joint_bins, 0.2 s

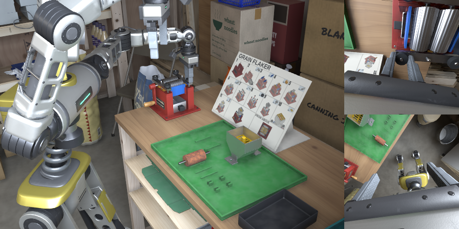R joints 157 -4 -119 59 -19 104 -125, 339 39 506, 0 0 -100, 0 -100 0, 110. L joints 25 94 -27 72 -86 88 -167, 327 634 160, 0 0 -100, -53 85 0, 27. Torso joints 444. Base. Camera 564 -904 817, -18 86 -48, 98 18 -5

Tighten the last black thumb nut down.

128 128 128 128 128 128 128 255 128 128 128 128 128 128 127 97 128 128 128 128
